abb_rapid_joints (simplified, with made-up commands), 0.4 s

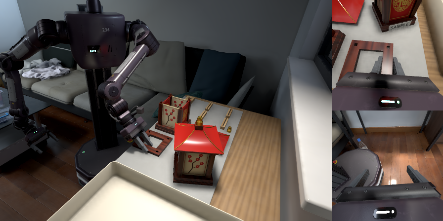R joints -44 48 -28 62 3 53 -166, 102 -365 523, 58 58 -57, 71 -70 0, 110. L joints 91 -8 -128 62 -71 -23 22, 628 69 787, 56 42 -72, 60 -80 0, 29. Torso joints 661. Base. Camera 1232 -169 1338, -77 40 -50, 44 90 5
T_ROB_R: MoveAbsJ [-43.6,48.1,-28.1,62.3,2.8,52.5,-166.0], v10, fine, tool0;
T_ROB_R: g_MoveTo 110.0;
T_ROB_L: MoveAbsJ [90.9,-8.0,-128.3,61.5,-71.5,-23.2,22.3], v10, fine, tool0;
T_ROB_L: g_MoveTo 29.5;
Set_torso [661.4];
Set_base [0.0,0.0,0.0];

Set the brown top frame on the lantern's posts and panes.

T_ROB_L: MoveAbsJ [92.7,-7.3,-127.2,63.4,-72.9,-22.9,22.6], v40, fine, tool0;
T_ROB_L: g_MoveTo 0.0;
Set_base [0.0,-0.1,0.0];
